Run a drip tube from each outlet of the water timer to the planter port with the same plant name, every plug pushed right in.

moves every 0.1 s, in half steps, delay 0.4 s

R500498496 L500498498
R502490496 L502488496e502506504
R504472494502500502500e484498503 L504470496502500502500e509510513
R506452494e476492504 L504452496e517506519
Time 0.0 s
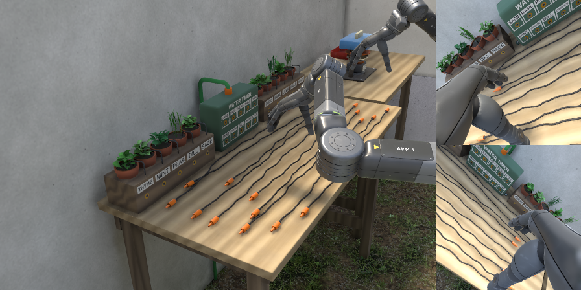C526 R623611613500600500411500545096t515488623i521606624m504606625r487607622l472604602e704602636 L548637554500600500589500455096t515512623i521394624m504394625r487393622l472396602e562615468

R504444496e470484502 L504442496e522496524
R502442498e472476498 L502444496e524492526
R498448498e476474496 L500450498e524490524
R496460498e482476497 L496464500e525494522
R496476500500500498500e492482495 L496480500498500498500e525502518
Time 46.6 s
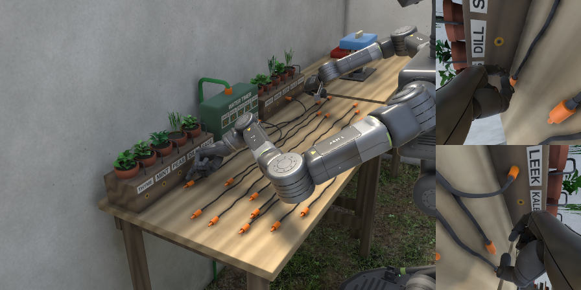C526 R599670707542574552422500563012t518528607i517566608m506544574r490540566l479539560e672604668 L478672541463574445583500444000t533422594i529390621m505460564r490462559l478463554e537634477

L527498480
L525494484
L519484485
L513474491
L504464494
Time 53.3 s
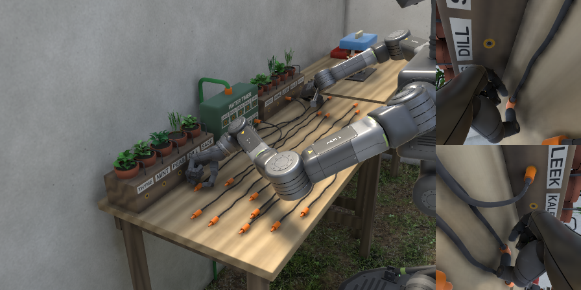C526 R597678710542574552423500563012t518528607i517566608m506544574r490540566l479539560e667607668 L474677542469574441589500454012t517472606i518434608m506456575r491460566l479461560e536637485

R502500498500494500500 L500502498
R504504496500488500500 L502506498
R504508494500484500500 L502508498
R504506494500486500500 L502506500
R502502496500490500500 L500504498
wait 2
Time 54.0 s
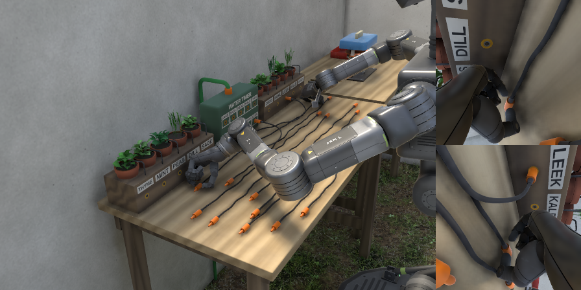C526 R597679710540574554419500559012t518528607i517566608m506544574r490540566l479539560e669607668 L474678542469574441589500454012t517472606i518434608m506456575r491460566l479461560e537637485

Rt500501500i500497500 Lt501498500i500502500
Rt500503500i500495500 Lt500495500i500504500
Ri501495500
Rt501503500i501495500 Li500504500
Rt501503500i501495500 L502502498i501504500
Ri500495500 Lt501499500i501504500
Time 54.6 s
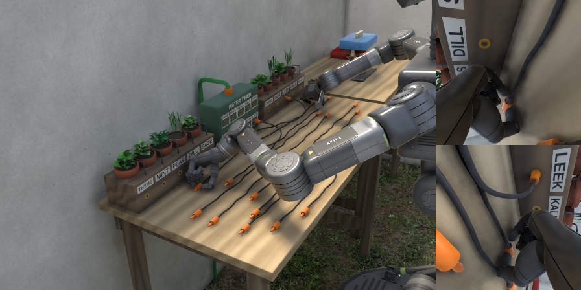C526 R597679709536574556416500554010t517529606i517565608m506544574r490540566l479539560e671607668 L474679542469574441589500454011t517471606i518435607m506456575r491460566l479461560e537638485

Rt500503500i500495500 Lt501498500i501504500
Rt500500499i500498499 Lt500497500i500504500
Rt501505497i501494497m500500497r500500498l500500498 Lt501500500i500501500m500500499
Rt501509495i502491495r500500497 Lt501497498i501504498m500500497r499500498l500500498
Rm500500497r500500497l501500497 Lt501493496i501507496r500500497l500500497
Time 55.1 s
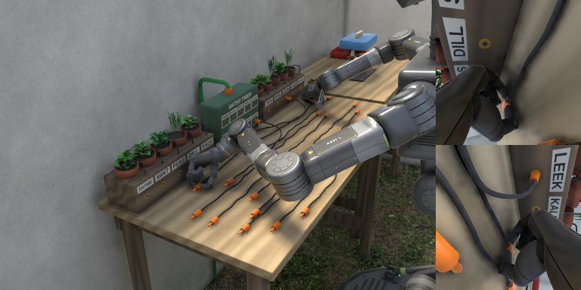C526 R597679709536574556416500554003t517533607i518559608m506544574r490540566l479539560e671607668 L474679542469574441589500454004t517467606i518439607m506457575r491460566l479461560e537638485

Rt501509496i502491495m500500497r500500497 L502502498t501492496i501508496m500500497r500500497
Rm500500497r500500497l501500498 Lt501492496i501509496m500500497r500500497l501500497
Ri501490495m500500497r500500497l500500498 Lm500500497r500500497
Rm500500497r500500497l500500498 Lm500500497r500500497l501499498
Lm500500497r500500497l500500498
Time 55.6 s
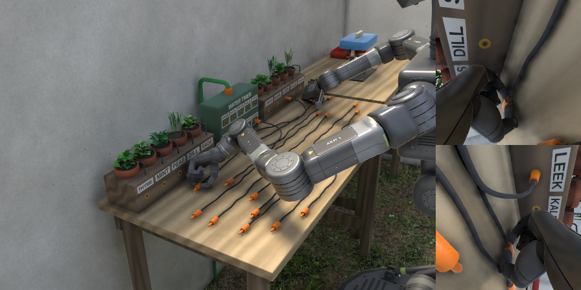C526 R597679710536574556416500554002t518534606i519559608m507544571r490540563l479539557e671607668 L474679542469574441589500454002t517466605i518440607m506456572r490460563l479461557e537638485

Rm500500497r500501497l500501498
Lm500500497r500499498l500500498
Ri502490495m500500497l500501498
Li502509496m500500497r499499498l500499499
Rm500501498r499501499l500501499
hold
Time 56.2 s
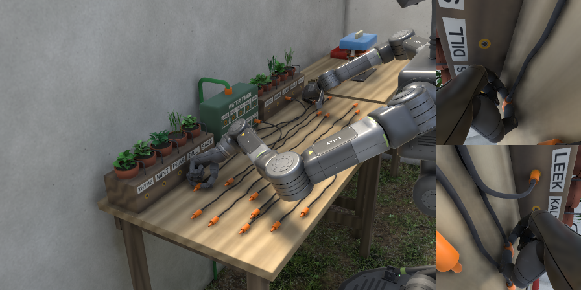C526 R597679709536574556416500554002t518534606i518558608m507544565r490541557l479540552e671607668 L474679543469574441589500454002t517466606i518441607m507456565r491459558l479461553e537638485

Lm500499499r500498499l500499499
Rr500502499
R502496498 L504496498e496492498
R502484498 L508484495
R500470498 L511470493
R498460496500498500500t500506497i501493497e506480500 L511460491500504500500t500495498i500506497l500499500
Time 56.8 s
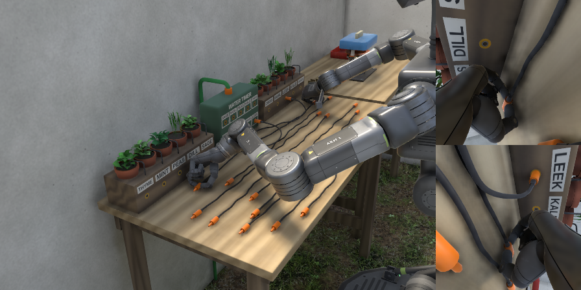C526 R597679709536574556416500554003t518534606i518558608m507545562r490542556l478542551e671607668 L474679542469574441589500454002t518465606i519441607m507456563r490457556l478459551e537638485

R497462492500494500500t500504498i501495498e508480501 L509460491496510500500t500497499i500504498
R493466489500490500500m500500501 L505464490494520498500
R487472483500484498500 L503470492492526497500m500500501
R481476479500480498500r500499501 L498474494492530495500
R478482472500474498500 L498482494492528495500
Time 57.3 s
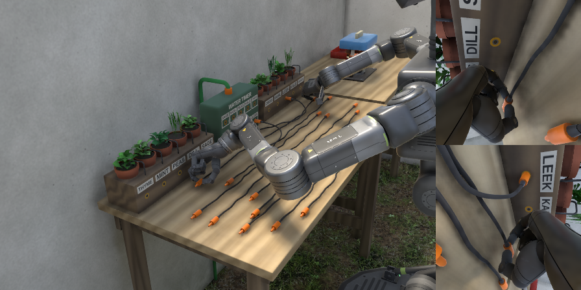C526 R597674709536574556416500553003t518534606i518558608m507545562r490543556l478542551e672606668 L476673542468574441588500452003t517466606i518441608m507455563r490457556l478458551e536635483

R474484468500468498500 L498488494494524498500
R468484464498464498500 L498490496494524498500
R465482459498464500500 L496486494492530497500
R463482455498464500500e502488500 L494484494490536497500
R461484451500464498500e494486500 L495484490490538497500
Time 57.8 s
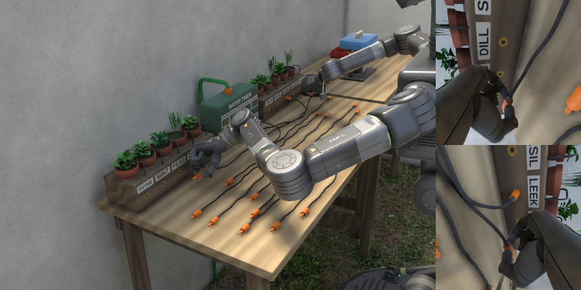C526 R591668704525574563406502535003t517534606i518558608m507545563r490542557l478542551e676602668 L476667540456571445574493433003t517466606i518441608m506455563r490457556l478458551e536630474

R458486445500464498500 L495486490490538495500
R452484438498464498500 L495484490490538495500
R451488434498464498500 L495486490490538495500
R447486430498464498500 L493486487490538495500
R445488424498464498500e462484499 L491486485490538495500r500500501
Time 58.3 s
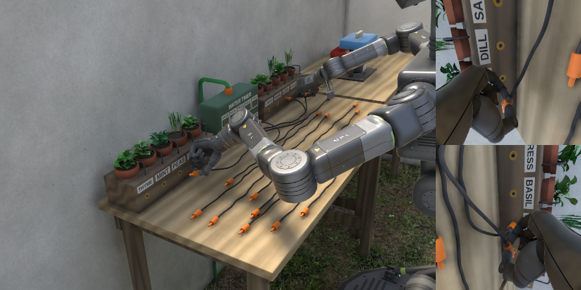C526 R582665694508574567400503508003t517534606i518558608m507545563r490542557l478542551e676600668 L474664539444568453554486417003t517466606i518441608m506455563r490457556l478458551e536627468

R442486418500466498500e450482496 L493488485490538495500e506476472
R438488413500466498500e444484494 L493488485490536497500e506474476
R434488409498466498500e440486492 L491484485490536497500
R436494409498468498500e437488490 L491492483490534497500
R436492407500470498500e431488485 L491492485490532497500
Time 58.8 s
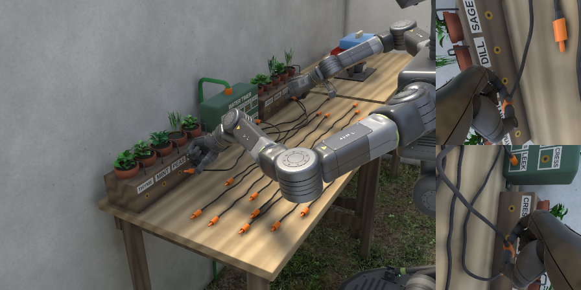C526 R568662677488575565403505477003t517534606i518558608m507545563r490542557l478542551e670598668 L472661537434567467523477405003t517466606i518441608m506455563r490457556l478458551e538622460

R436492407500472498500e427488481 L491492483492530497500t500497499
R438492409498474500500e427488477 L493490485492528495500
R438492409498474500500 L493492483492528495500
R438492407498476500500 L493492485492526497500
R438494407500476500500 L493494485492524497500
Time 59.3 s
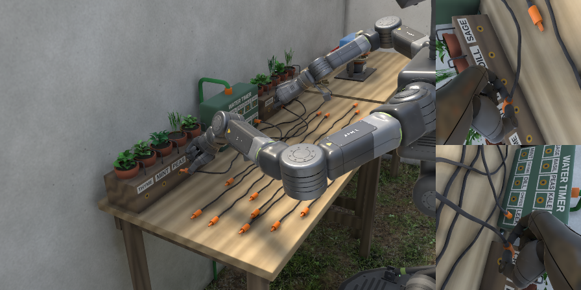C526 R551660654473575560413508451003t517534606i518558608m507545563r490542557l478542551e654594666 L469659534428567482494468405003t517466606i518441608m506455563r490457557l478458551e540617455

R438496407500478500500 L493494487494524498500
R438496409500478498500 L495494490494520498500
R438496409498480498500t501504498e424490446 L497496492496514500500
R440494412498480500500i501494497e428488443 L498496494496510500500
R442496414500480500500t501505498r500501499 L498496494498510500500
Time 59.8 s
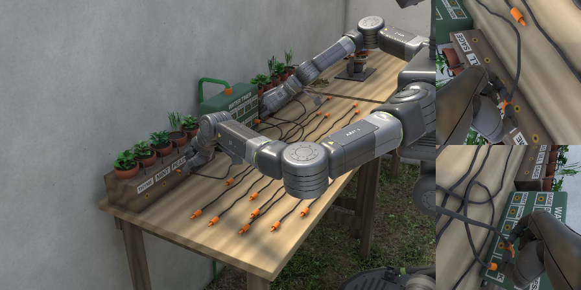C526 R534659630461576552426508433003t517534606i518558608m507545563r490542557l478542551e636592658 L466658531427568494472463411003t517466606i518441608m506455563r490457557l478458551e540615453

R443506424500482500500t501506497i501493496 L492504493496516498500
R444518438500484500500t501507497i501492496 L480516493492524497500
R451534462498488500500t502508496i502491495 L472532496492524497500
R457544487t501509495i502490494m500500499 L470542506494516500500
R466548506500498502500 L473548514498508500500
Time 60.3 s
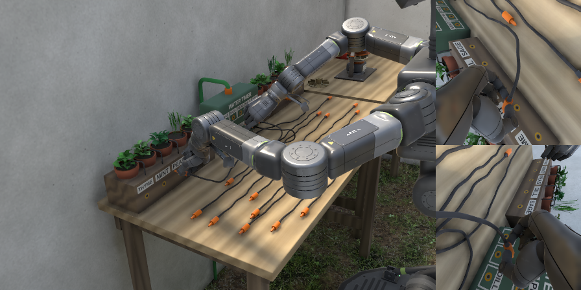C526 R518659607454577545439509422003t518534606i518558608m507545563r490543556l478542551e618590645 L465658529427569501461461416003t517466606i518441608m506455563r490457557l478458551e540614453

R473546512t501509496 L477544518
R483532513t501508496i502492495 L485532513
R495514508t501505498i501494497 L494514506
Rt501504498i501495497
Rm500500501
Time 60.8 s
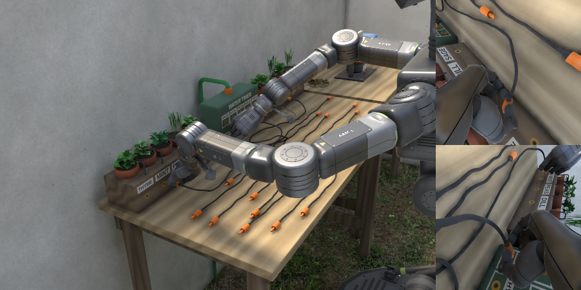C526 R505670602451577541444509418003t518534606i518558608m507545562r490543556l478542551e606600634 L457669531429570509449458425003t517466606i518441608m506455563r490457557l478458551e537619462

Rt500504498
hold
hold
R504500502 L504496502
hold
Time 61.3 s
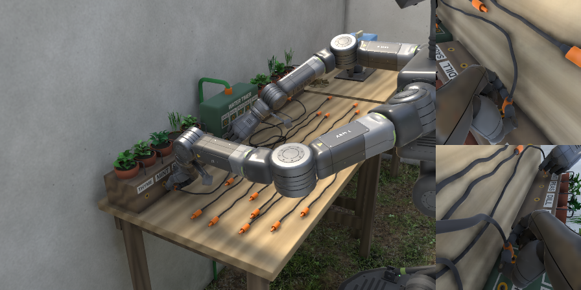C526 R504672603451577541444509418003t519533606i518558608m507545563r490543556l478542551e606602633 L456671531429570509449458425003t517466606i518441608m506455563r490457557l478458551e536620464

L504496502
hold
hold
hold
hold
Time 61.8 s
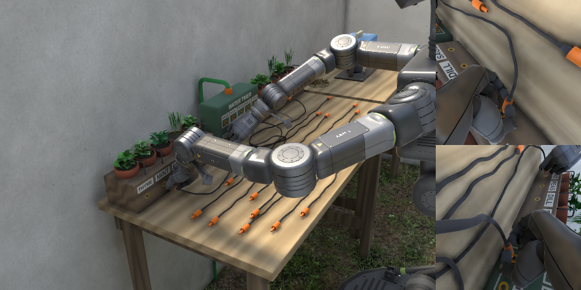C526 R504672603451577541444509418003t518533606i518558608m507545563r490543556l478542551e606602633 L456671531429570509449458425003t517466606i518441608m506455563r490457557l478458551e536620464

R500496504500494500500 L500494502496506498500
R496494506502490502500e496500496 L496492504494510494500
R493494510 L493492508
R493496508 L493494508498504496500
R494498506 L494496506
R496498506 L493496508
R498496506
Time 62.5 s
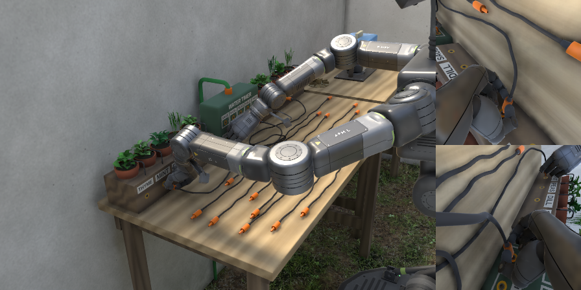C526 R503672604449576540447509415003t518533606i518558608m507545563r490543556l478542551e606602633 L455670532431572510445458428003t517466606i518441608m506455563r490457557l478458551e535620466

Rt500505498i501494497
R500498504t500506498i501493497 L500496502t499496498i501505497r500500499
Rt500507497i502492496 Lt499495498i501506497
Rt500508497i502491496 Lt499494498m500500499
Rt500509496i502491495m500500499 Lt499493497i501507496
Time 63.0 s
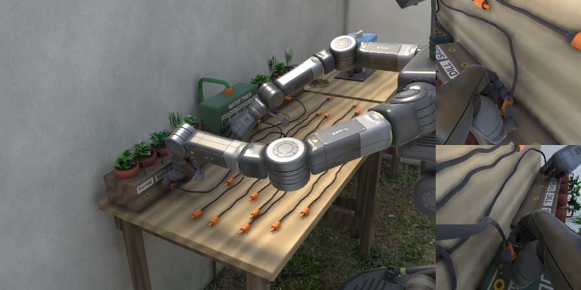C526 R502671605449576540448509415003t519533606i518558608m507545563r490543556l478542551e606603633 L454670533432573510444458428003t518466606i518441607m506455563r490457557l478458551e534620470

Ri501490495 Lt500492497i502508496
Lt500491496
hold
hold
hold
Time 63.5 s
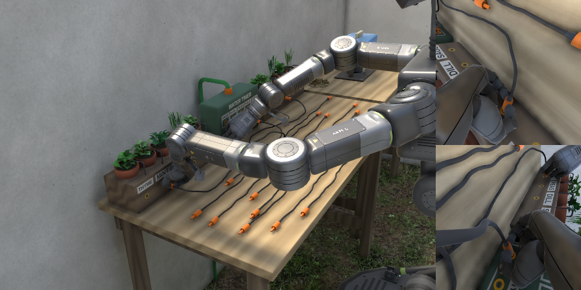C526 R502671605449576540448509415003t519534606i520558608m507545563r490543556l478542551e605603633 L454670533432573510444458428003t518466606i518441607m507455563r490457556l478458551e534620470

hold
hold
Rt500512494i501488493m500500501 Lt500489495i501511494
Rt501519490i503482488r500500501 Lt501482490i503517489m500500501r500500501l501501501
Rt502523486i505479484 L500496504t502478487i504520486
R500498506i505478484r499500500 L498496504500502502500t502477486i505521486r499500500
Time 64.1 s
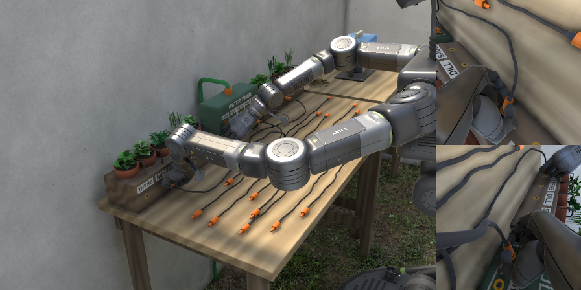C526 R502672605449576540448509415003t519533606i519558608m507545562r490543556l478542551e605603633 L454670533432573510444458428003t518466606i519441607m507455563r490457556l478458551e534620470

R495498508500498502500t502524485 L496496506502504504500l500499499
R493496512502496504500 L493496508504506506500m500500499
R489496515502496504500 L491496511506506506500
R487496519 L491494511504506504500
R489498515500498502500 L493496510502504502500
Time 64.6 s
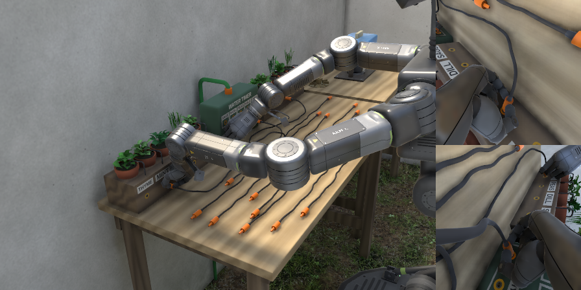C526 R502672605449576540448509415003t519534606i519558608m507545563r490543557l478542551e605603633 L453670533432573511444458429002t518466607i518441607m506455563r490457557l478459552e534620471

hold
R497498510
R499498508 L498496504
R502498506 L500496502
hold
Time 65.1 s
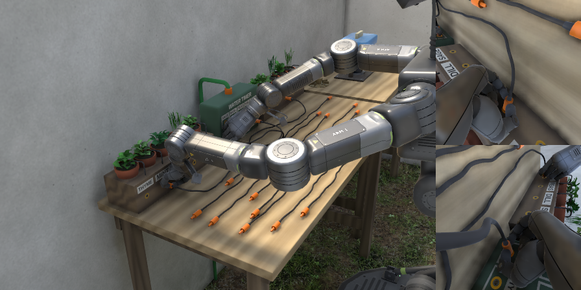C526 R500671606446575538451508413002t520534607i519558608m507545563r489543556l478542551e606606633 L452670534431570515442458430002t519465607i518441607m507455563r489457556l478458551e534621471

Lt500477484
hold
hold
Rt500513493i502487493 Lt499488493i502512494
Rt500500499i500499500 Lt500501500i500501500
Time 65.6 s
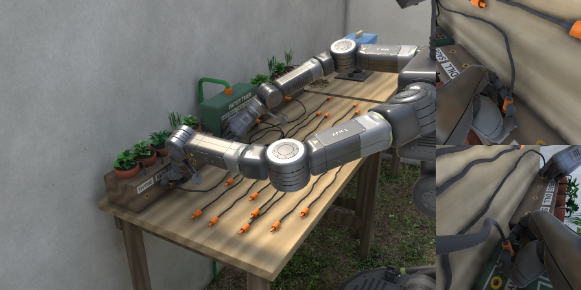C526 R500671606445574538451508413002t520534607i519558608m507545563r489543556l478542551e606606633 L452670534430570516442458430002t520465607i518441607m507455563r489457556l478458551e534621471

Rt500499500i500501500 Li500499500
Rt500498500i500502500 Lt500502500i500498500
Rt500497500i500502500 Lt500502500i500498500
Rt500497500i500503500 Lt500503500i500497500
Rt500497500i499504500
Rt500499500i499503500
Lt499501500m500501505r500501504l500500502
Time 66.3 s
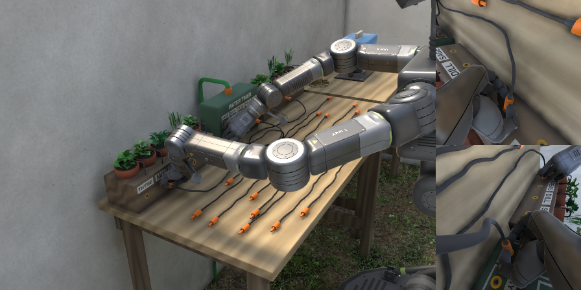C526 R500671606445574538451508413005t520532607i519560608m507545563r489543556l478542551e606606633 L452670535430570516442458430005t520467607i518440607m507455563r489457556l478458551e534621471

Li499499500m500501506l501502505
R504500502500502498500 L504498498t498500499m500500506r501503505l501503505
R510500499500504498500 L510498497m500500506r501502504l501502505
R515502493 L515500493502498500500t499500500l501501503
R519500487498504500500i500501500m500500501r500500501l500500501 L517500491m500500503r500500502l500500502
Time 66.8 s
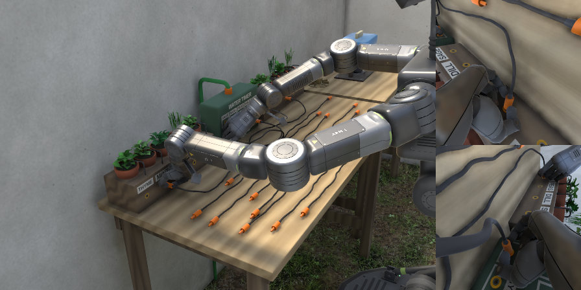C526 R500671606445574539451509413010t520530607i518564608m507545563r489543556l478542551e606605633 L452670535430570516442458430008t519470607i518437607m507456565r489458558l478458552e534621471

R519500483t499500500m500499505r500498503 L517498489502498502500m500500502r500500502l500500502
R519498485t498500500m500500506r500499503l501498505e502500504 L517496491500498502500
R515500489500502500500m500500506r500498506l500499503e504506504 L513498493r500500502
Ri500499500m500500506l501498504 L508500499500498500500
Rr500501503l501498503
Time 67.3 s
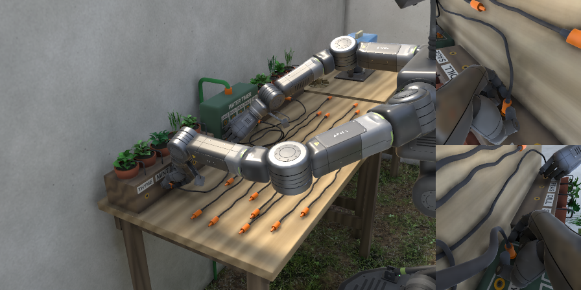C526 R502672605446574540449509415010t520530607i518564608m507545564r489543557l478542552e606603633 L454671533430570516443458429009t518470606i518436607m507456573r490460564l479461558e535621468

Rr500500502l501499503
Rr500500502
Rm500500501
Rl500500501
R504496500t500505500i501494500r500499501 Lt500495500i501505501
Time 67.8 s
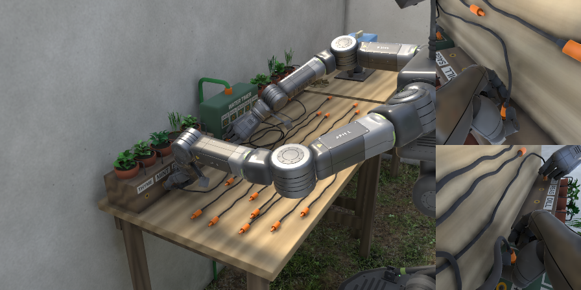C526 R504672603447574540448509415009t518529607i518564608m507544573r490541564l479538557e607603634 L456671532429569515444458428009t518470607i518436607m507457574r490460566l479461560e536621464

R506496504 L502494500
R506494504i501494500 Li501505500
Ri500494500 Li501506500
Rt499502500i500494500 Li500506500
R502498502i500495499 L502498500t500498500i500505500
Rt500500499 L500498500t500497500i500499499
R500500502t501505497i502493496m500500498r500501498l501501499 Lt500501500i501502499
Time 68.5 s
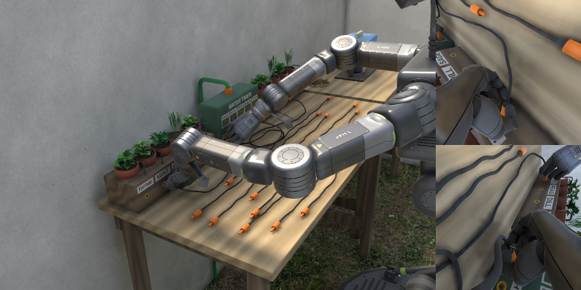C526 R504672603447574540448509415002t518534607i519558609m507544574r490540566l478539559e607603635 L456671532429569515444458428002t518466607i519441608m507457574r490460566l479461560e536621464

R498500502t501510494i502489493m500500497r500500497l501501497 L498496502t500497498i501506497m500500499r500499499l500500499
R496500506t501512494i502488492m500500497 L494496506t501493496i502511495m500500497r500500497l500500497
R493500510i501489493m500500497r500500497l501500497 L489496507t500490494i502512493l501500497
R489498513m500500497r500500497 L487496513m500500497r500500497
R485496519m500500497l500500498 L485496519m500500497r500500497l501499498
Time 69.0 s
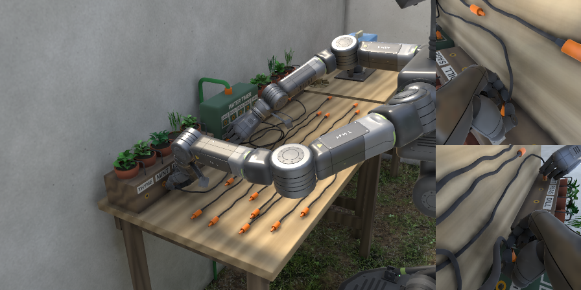C526 R504672603447574540448509415000t518535606i519553609m507544574r490540566l479539559e607603635 L456671532429569515444458428000t518464607i519444608m507457574r490460566l479461560e536621464

R480494525m500500497r500500497l500500498 L480492523m500500497r500500497l500500498
R480494529 L478492523m500500497r500500497l500500498
R480496529t500510496m500500497r500501497l500501498 L478492523m500500497r500500497l500500498e490492523
R480496531 L478492523
Rm500500497r500501498l500501498 Lt500491497m500500497r500499498l500499498
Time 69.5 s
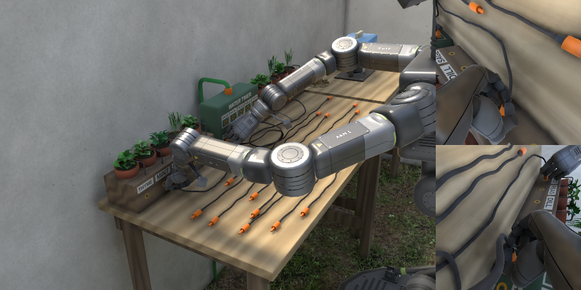C526 R503672603447575540449509415000t519536605i519552607m507544569r490540561l479539555e606604634 L455671532430570514444458429000t519464605i520447607m507456570r490460562l479461556e535622467

hold
hold
Rm500501499r500501499l500501499 Lm500499499r499499499l500499499
R488494525i502490495l500501500 Li501510496
R493494520t499506498i501495497m500500502r500500501l500500501 L489492513t499495499i500505498m500500502r500500501l500500501
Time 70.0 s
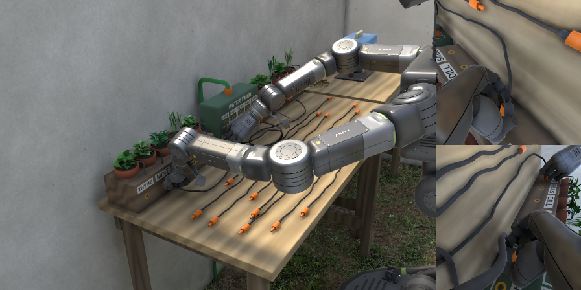C526 R502672604447575539449509414000t519536604i519552607m507544564r490541557l478541552e606606633 L454671533430570514444458429000t519463604i520447606m507456565r491460558l479460553e534621470

R497496512t499498501i499505500m500499505r500499504l501498505 L495494508t498502502i499496501m500500506r500499504l500501503
R502496504t498493502i498512501m499500507r500499508l501498507 L502496502t498508503i498489502r500501505l501502507
R506498496t498491503i498513501m500499505r500499506e498484498 L506496500t498509503i498488502m500500506
Rt498491503i498512502m500500503r500500504l500500504 L506498500t497509503i497488502m500500506r500502504l500501504
R507496492t500497501i499505501m500500502r500500502 L504494498t496507503i499496500l500500502
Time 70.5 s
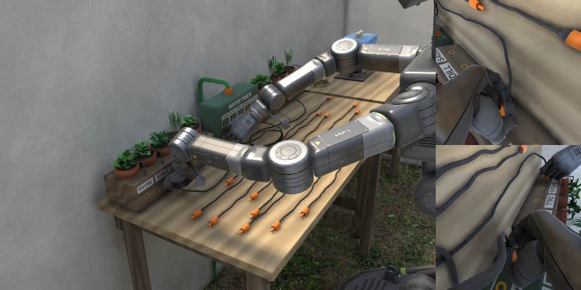C526 R502673604447575540449509415000t519536604i519554606m507544565r490541558l478541553e606605633 L454671533430570514444458429000t519463604i519446606m507456566r490459559l478459553e535621468

R511480493i500500501m500500504r500500502 L508482495t498503501r500500502
R519462489i500498500 L515470491t500499500i500502500r500499502
R525450490500502500500t500501500 L519462491t501498499
R532450496500506500500 L519462491500498500500i500501500
R543460517500516500500 L520464495502492500500
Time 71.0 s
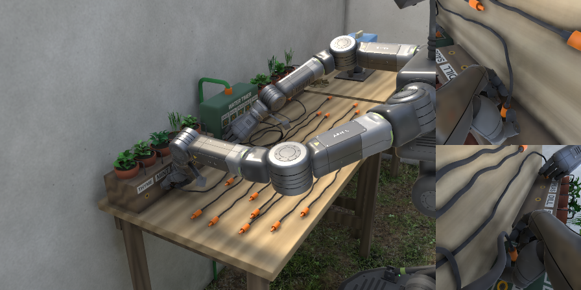C526 R503672604447575540448509415013t517527607i517567608m506544572r490540565l478539559e606602634 L454671533429569515444458428014t516474607i517433608m507456574r490461565l479461559e535621466

R557470542500526502500 L524466498504484500500
R566482561500534502500 L528474504506478502500
R567488569500538504500 L528480506508474503500
R567494571500540502500e547508543 L525488510510472503500
R565496571500542502500e545504537 L523492510510470503500
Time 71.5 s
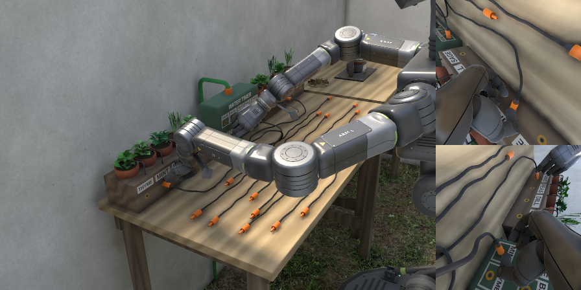C526 R512662606451574545440509420011t517528607i517566608m507544574r490540566l478540559e612595641 L459662531429569512448459425012t517472606i517435608m507456574r490460566l479461560e537617459

R565494573500542502500e546502535 L523494510510468503500
R567496573500540502500e546504533 L523494512510470501500
R567496575500540502500e544504529 L523496514510470501500
R565494575500540502500e542502525 L521494514510470503500
R565494573500540502500e544502525 L521496512508470503500
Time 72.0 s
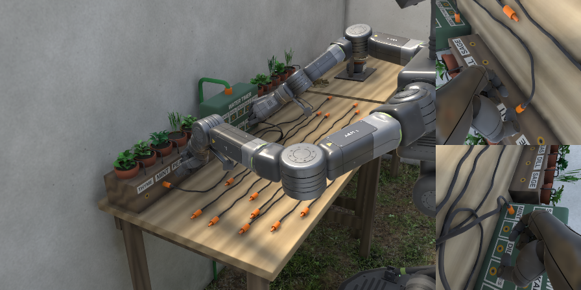C526 R527660622465573558418507443011t517528607i517566608m507544574r490540566l478540559e623597651 L464660532426567500467464413012t517472606i517435608m507456574r490460566l479461560e540616454

R567496573500540502500e542502523 L523496512508470503500
R567496573500540502500e539500519 L523496512510470503500
R567494575500540502500 L521494512510468503500
R565494573500540502500 L519494511510468501500
R565494575502542502500 L521494514510470503500
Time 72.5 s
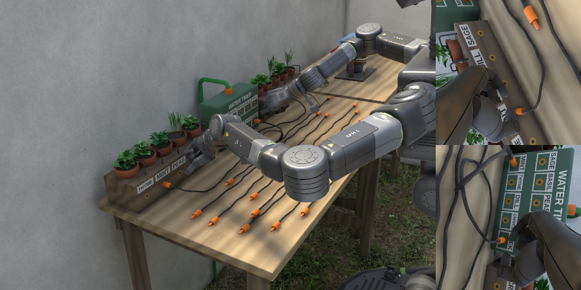C526 R546660643487573567403504477011t517528607i517566608m507544574r490540566l478540559e637598660 L470659535427566485494471404012t517472606i517435608m507456574r490460566l479461560e541617453

R565496575502542502500e537500513 L521496512508470503500e493506518
R567496577500540502500e537496511 L521498512508470503500
R567494577500540502500 L521496512510468503500
R567496577500540502500 L523498512510470501500
R567496577500538502500 L523496512508470501500
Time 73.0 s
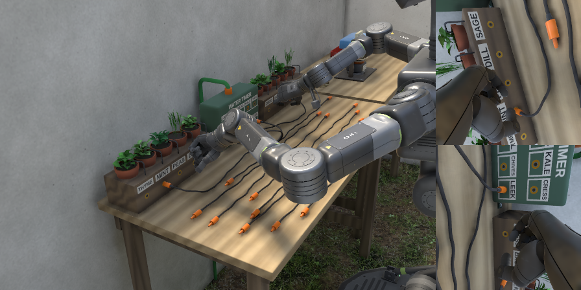C526 R562659662510573567401502512011t517528607i517566608m507544574r490540566l478540559e648599664 L474659537431567471520479404012t517472606i517435608m507456574r490460566l479461560e540619456

R571498579500538502500 L523498512508470503500
R571502579500534500500e544498507 L523500514508468503500
R567506577500528500500 L523500512508470503500
R563510573500520500500 L523500512508470503500
R563514569500514502500 L523502512508470503500
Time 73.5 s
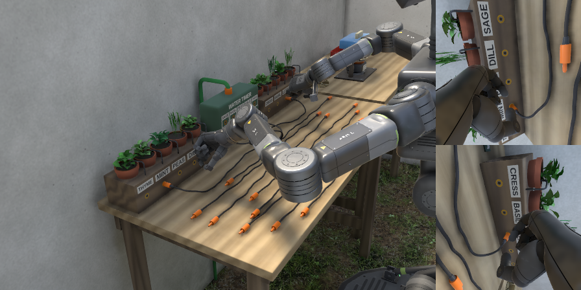C526 R578658679528574561409501541011t517528607i517566608m507544574r490540566l478540559e657599666 L479659539439569460542486411012t517472606i517435608m507456574r490460566l479461560e538622460

R562516565502510500500 L525502514510470503500
R560518562502506500500 L527506514510470503500
R556520560e548504499 L531510514508470503500
R556520560 L533516514508470501500e495520544
R554522558 L539526517506476500500e497520540
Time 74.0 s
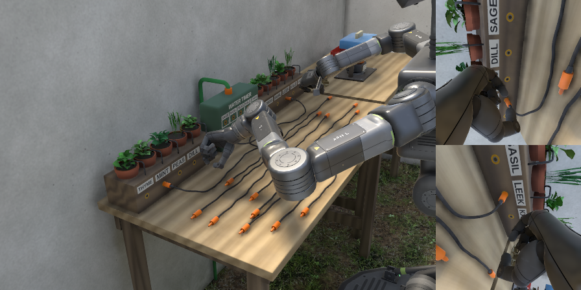C526 R595661698539575554419500559011t517528607i517566608m507544574r490540566l478540559e669600668 L485660542450571451565494424012t517472606i517435608m507456574r490460566l479461560e536626469

R554522556 L541532517504484500500
R551520550500500500500 L537536515502492500500
R541514541 L527530510
R524506524 L516518505
hold
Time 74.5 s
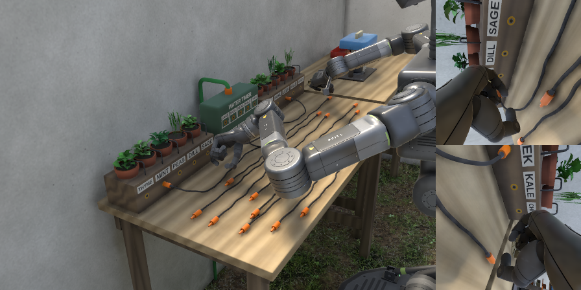C526 R609667713540574554420500560011t517528607i517566608m507544574r490540566l478540559e682602668 L494664546461574445581499441012t517472606i517435608m507456574r490460566l479461560e535631478

L500500498
hold
hold
hold
hold
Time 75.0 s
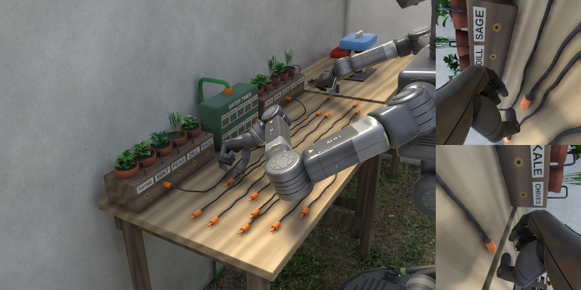C526 R616670721540574553420500560011t517528607i517566608m507544574r490540566l478540559e688604667 L499670548462574445582500443012t517472606i517435608m507456574r490460566l479461560e536635482

R498496496 L498498496
L498498494
R498496496
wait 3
R500500498 L502516498
R500504498 L504534498500498500500
